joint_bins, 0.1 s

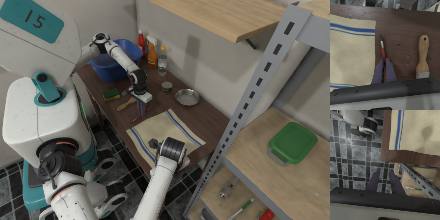R joints 112 80 -97 120 -79 101 -58, 354 -368 85, 0 0 -100, 99 14 0, 32. L joints 105 25 -103 104 -79 80 -81, 419 67 25, 0 -1 -100, -38 92 -1, 8. Torso joints 194. Base. Camera 205 -567 769, 34 59 -73, 89 -45 5

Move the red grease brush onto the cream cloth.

128 128 128 128 128 128 128 63 134 115 127 117 136 128 159 0 128 128 128 128
